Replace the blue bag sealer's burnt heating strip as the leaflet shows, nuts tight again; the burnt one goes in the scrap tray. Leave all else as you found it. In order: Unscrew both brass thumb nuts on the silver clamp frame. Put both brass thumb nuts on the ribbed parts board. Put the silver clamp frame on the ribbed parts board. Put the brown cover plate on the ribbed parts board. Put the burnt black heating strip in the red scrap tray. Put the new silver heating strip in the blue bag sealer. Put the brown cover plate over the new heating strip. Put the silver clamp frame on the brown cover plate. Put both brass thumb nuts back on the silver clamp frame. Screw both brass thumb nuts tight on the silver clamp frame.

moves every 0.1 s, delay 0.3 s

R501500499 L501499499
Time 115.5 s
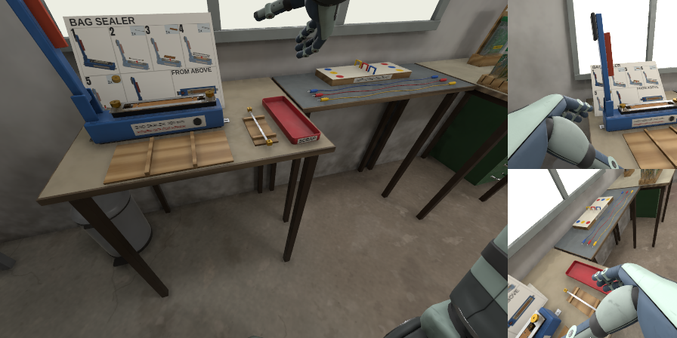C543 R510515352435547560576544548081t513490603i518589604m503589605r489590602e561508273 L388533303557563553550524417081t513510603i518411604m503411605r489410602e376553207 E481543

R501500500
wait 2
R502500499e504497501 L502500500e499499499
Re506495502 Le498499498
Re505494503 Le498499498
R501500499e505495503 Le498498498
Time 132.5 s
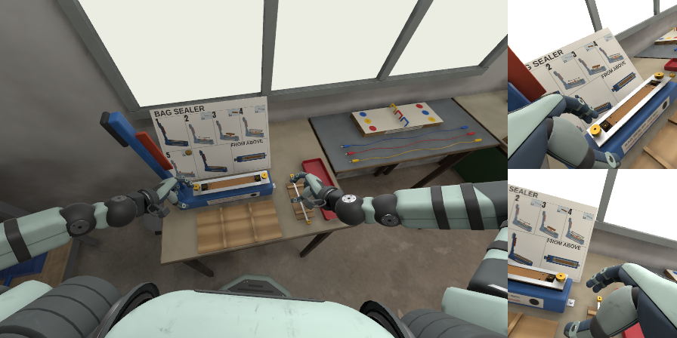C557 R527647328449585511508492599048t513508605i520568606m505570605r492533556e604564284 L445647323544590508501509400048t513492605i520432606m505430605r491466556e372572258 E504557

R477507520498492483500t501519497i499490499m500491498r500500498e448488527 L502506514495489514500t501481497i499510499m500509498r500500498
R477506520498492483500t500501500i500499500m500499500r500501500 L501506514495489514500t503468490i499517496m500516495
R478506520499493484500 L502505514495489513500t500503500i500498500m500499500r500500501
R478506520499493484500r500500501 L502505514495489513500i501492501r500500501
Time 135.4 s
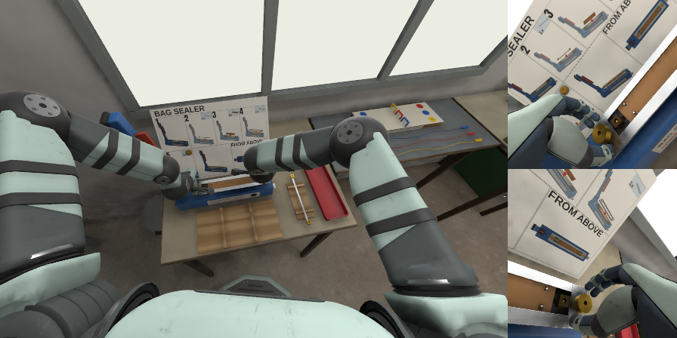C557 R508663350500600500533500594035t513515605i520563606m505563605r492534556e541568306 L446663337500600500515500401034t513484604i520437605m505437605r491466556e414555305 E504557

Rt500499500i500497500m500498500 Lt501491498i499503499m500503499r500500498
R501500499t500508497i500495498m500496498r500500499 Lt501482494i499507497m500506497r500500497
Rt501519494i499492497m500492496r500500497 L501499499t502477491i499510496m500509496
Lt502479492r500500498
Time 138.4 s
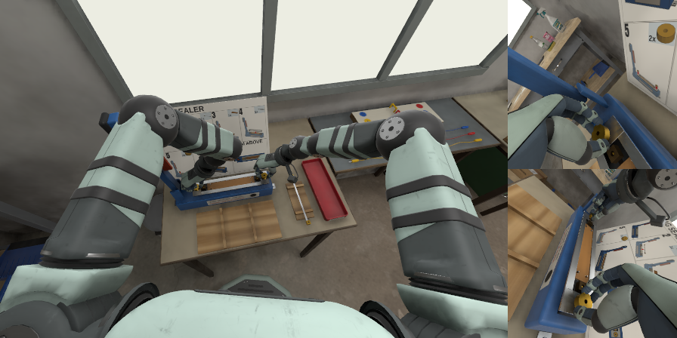C557 R508663350499600500400499504016t514525604i520554605m504554605r492536547e557569306 L446663337500600500590500543016t511475604i520446605m504446604r491464548e454565313 E504557

R501499498500483499500 L499499499500482500500t506478491r500499499
Rt499521492i498486495m501488495
R501500498500500500500t499517494i498488496m501490496 L500499498
Rt500519493i497487496m501488495
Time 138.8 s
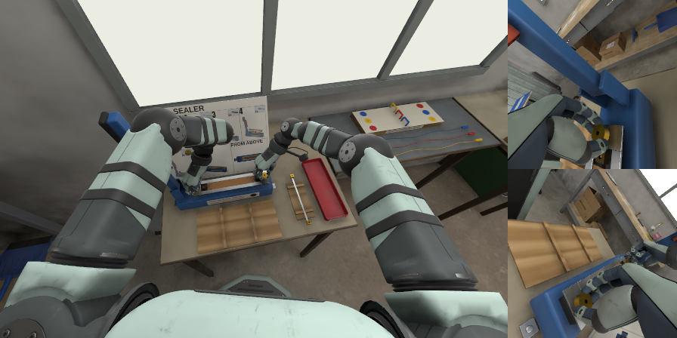C557 R508663350500600500417500444016t514526604i520554605m504554605r492536547e548582306 L446663337500600500548500588016t510474604i520446605m504445604r491464548e454571313 E504557

Rt501521492i497487495
R501499498t500511497i499493498m500493498 Lt502489497i499506498m501506498
R501498498t500501500i501500500m499500500 L499498498t499500500i500501500m500501500
R501498499500511499500t501500500m499500500 L499497498500510500500i500499500m500499500
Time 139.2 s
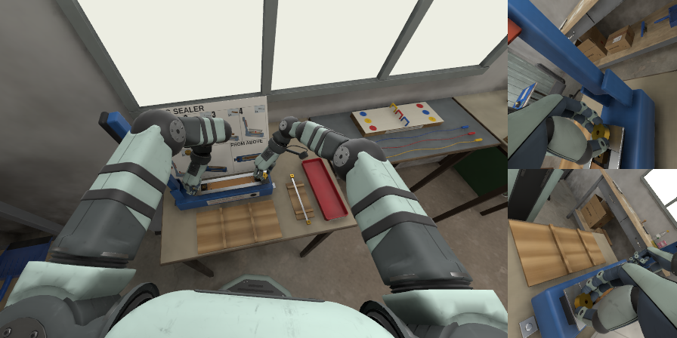C557 R508663350499600500418499443016t512525604i520554605m505555605r492536547e548582306 L446663337500600500547500588016t512474604i520445605m504445604r491463547e454571313 E504557

R501498499500530499500t501500500i500501500m500501500 L499498499500530500500t500500499
R500498498500544500500t500499500i499501500 L500498499500544500500t501500500i500499500m500499500
R500498497500551500500m500501500 L501498498500551500500t501500500i500498500
R500498498500554500500t500495499i499504499m500505499e524473496 L500498497500554500500t500504500i500495500m500496500
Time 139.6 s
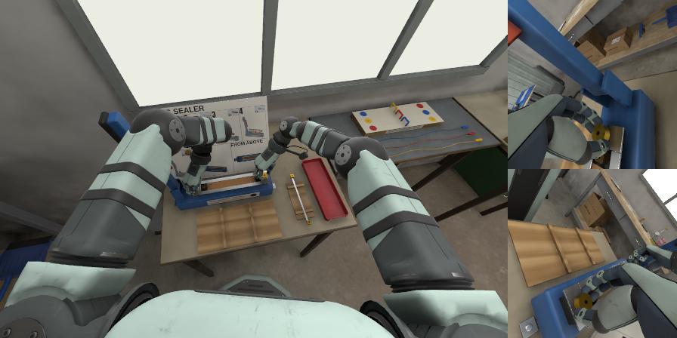C557 R508663350500600500411500455019t512524604i522555606m505556606r492536547e552575306 L446662337500600500557500582020t511476604i520444605m504443605r491463547e455568312 E504557

R500499499500555500500t501492500i499507499m500507499r500499504 L499499497500554500500t500507500i500495500m501493500r500501504
R499500499500554500500t501494500r500498505 L500500499500553499500t501508500i500496500m501494500
R499500499500554499500i500503500m500502500r500498506 L500500499499554499500t501505500m501498500r500501504
R499499500500555499500m500499500r500499505e489498501 L499499499500554500500t501501500r500501504
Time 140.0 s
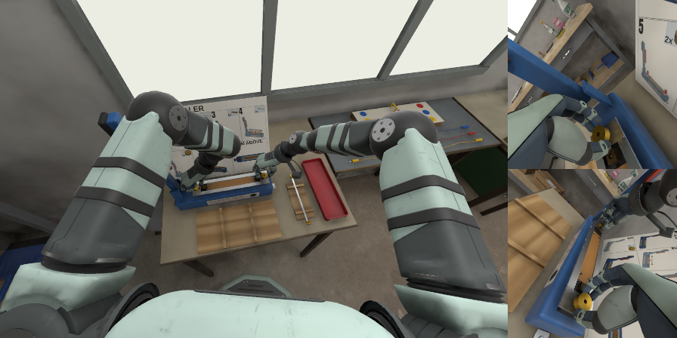C557 R508663349500600499405500531025t512521604i521558605m505559605r492536547e561562305 L445662337500600500599500517026t512479604i520441605m504441605r491464547e459556310 E504557

R499499500501555499500 L499499499501554500500m500501500r500501504
R499500500501552499500t500503500i499498500r500500502 L500499499500552499500t500497500i500502500m500502500r500501504
R498500500501546499500t500506500i499495500m500496500 L500499500500546499500t500494500i500506500m500505500
R498500500500540499500t500509500i500492500m500492500 L499500500500540499500t500491500i500509500m500508500
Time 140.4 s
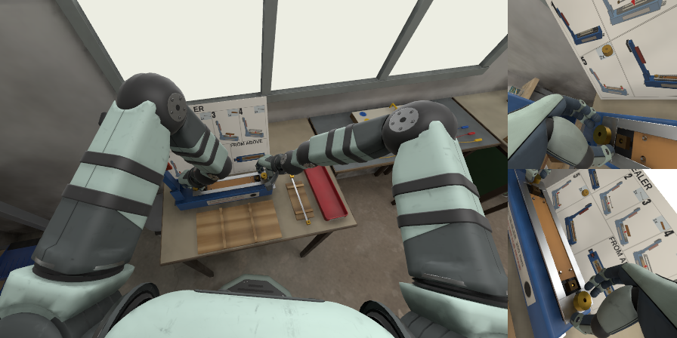C557 R508663350500600499459501591034t513516604i520563605m505563605r492533554e557560305 L445662337499600499579500439034t513484604i520438605m505437605r491465552e459549308 E504557

R499500500500532500500t500506500i500493500 L500500500500532500500t500491500i500504500m500505500
R500501499500518500500t500502500i499500500m500500499 L500499500501516500500t500497500i500505500m500505500
Rt501508498i499500499m500500499r500501498 Lt499500500i499502500m500501500
Rt502512496i499498499m500498498r500500497 L502500500t500493498i499505499m500503499r500500499
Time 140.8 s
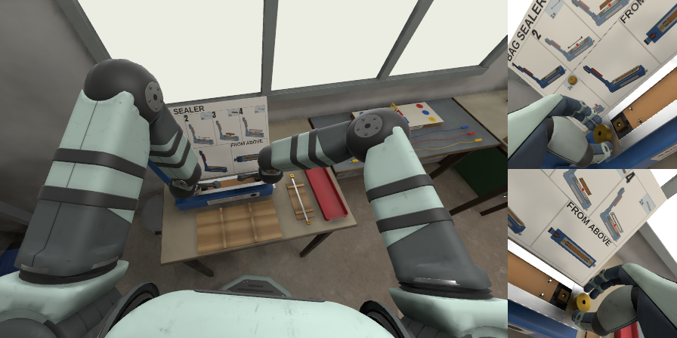C557 R509662350500600500524500597023t512521604i520557605m505557605r492533555e544567306 L446663337500600499524499403022t513478604i520444605m505443605r491466556e449545308 E504557

R502501500500494500500t502513496i500496499m500496499 L502501499500494500500t501486496i499507498m500505498r500500497
R501500500500479500500t501513496i500496499r500500498 L501501499500479499500t502483495i499509497m500506497
R502500500500466500500t501514496i500494499m500495499r500500498 L501500500500466500500t502485495
R502500500500457500500t500514496m500494499r500500498 L502499500500458501500t503484495i498510497m500506498r500500498
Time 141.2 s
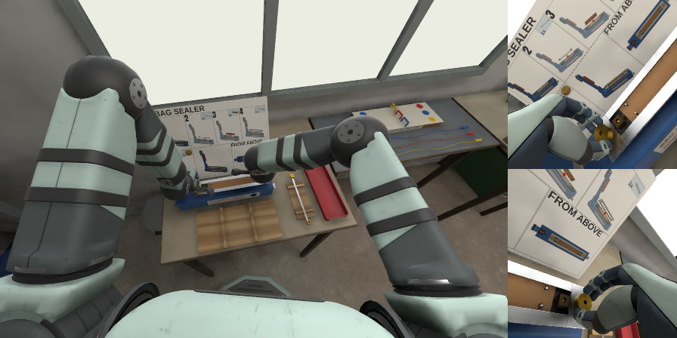C557 R508663350499600500532500595019t513524604i519556604m505556604r492534553e542567306 L446663337500600500517500401019t512477604i520445606m505446605r491466555e449545309 E504557

R502500500500450500500r500500498e537488497 L501499501500451501500r500500498
R501500500500446501500i499494498r500500498 L501500501501446501500r500500498
R500499500501445501500m500494498r500501498 L500500501501445501500
R500499500501444501500i499493498r500501498 L500499501501445500500t505483495i499508498r500500498
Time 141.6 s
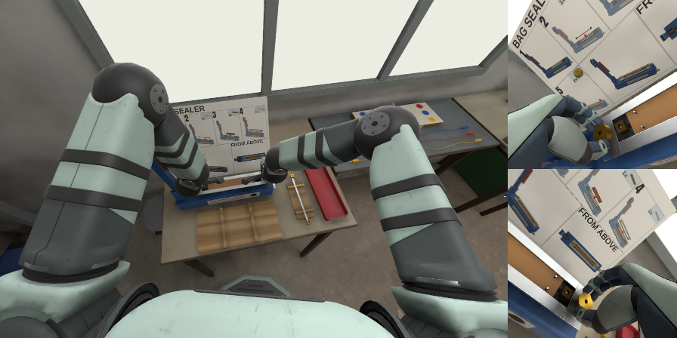C557 R508663350501600499479501598018t514525604i520555605m505555604r492534551e556561306 L445663337500600499564499424017t511476604i520446605m505447604r491466552e458549309 E504557

R500500500500443501500 L500500501501444500500
R500500500500443501500 L499500501500444501500
R500500499501444501500t499513496r500501499 L499500501500445500500t507483495r500499498
R500500499501445501500 L499500501501446500500
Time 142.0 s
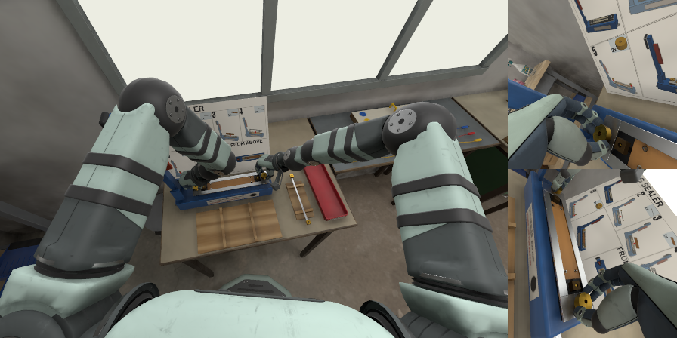C557 R508663350501600500414501551018t514525604i520556605m505556605r492535548e560562305 L445663337500600500600500496017t510476604i520446605m505447605r491466550e458557311 E504557

R500500499500447500500 L499500501501448500500
R500500499500456500500t499508498i499496499m500496499e474542499 L499500501501457500500t504490497i499506498m500504498
R500499498500476500500t500501500i500499500m500499500 L498499500500477500500t500499500i500501500m500501500r500500501
R501498498500500500500t500499500i500501500m500501500 L498498500500500500500t499501500i500501500m500501500
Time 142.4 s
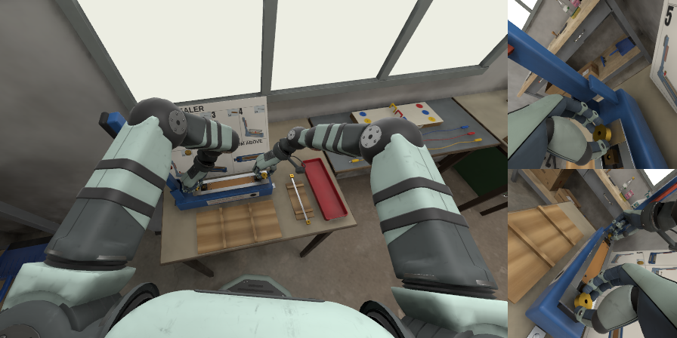C557 R508663350500600500404500471018t514525604i520556605m505556605r492536547e551576307 L446663337500600500571500571017t510476604i520446606m505446605r491465548e454569313 E504557

R501499498500525500500 L499499500500525500500t500501500i500499500m500500499
R501499498500542500500t500499500i500501500m500501500e524469501 L500499499500542500500t501501500m500500499
R501498498500550500500i500501500m500501500 L501498499500550500500t501501500i500499500m500500499
R500498499500553500500t500496500i500504500m500504500 L500498499501553499500t500504500i500496500m500497500
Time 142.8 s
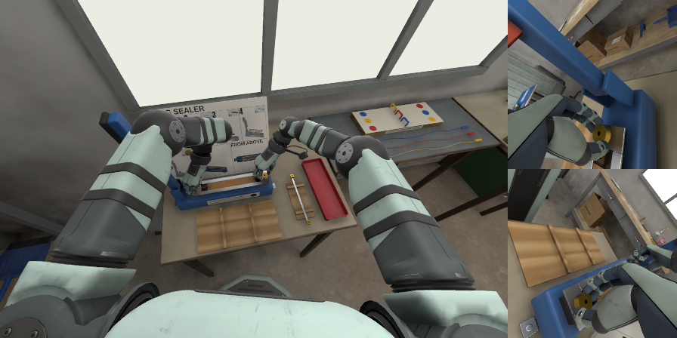C557 R508663350500600500412500452021t514524604i520557605m505557605r492536547e552576306 L446662337500600499555500584020t509477604i520445606m505445605r491465548e455569313 E504557

R499498499501554500500i500504500m500504500 L499499498500554499500t501507500i500493500m500494500r500501503
R499499499501555500500t500496500i500503500r500499501e513486496 L499499499500554500500t502506500m500494500r500501504
R500499499500554499500t500497500i500501500m500501500r500499504 L500499499500554500500t502503500m500497500r500501505
R500500499500554499500r500498505 L500499499500554499500r500500504
